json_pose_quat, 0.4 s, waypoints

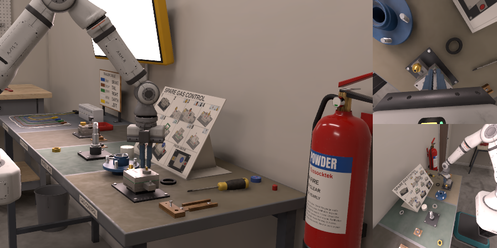R 530 -149 75, 0 0 -100, 81 -58 0, 8. Camera -104 -1396 465, 52 83 -18, 85 -52 3
{"arm": {"position": [0.530, -0.149, 0.075], "rotation": [0.001, 0.889, 0.457, 0.000], "gripper": 0.008}}

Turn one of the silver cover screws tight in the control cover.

{"arm": {"rotation": [-0.001, 0.946, 0.324, 0.002], "gripper": 0.000}}
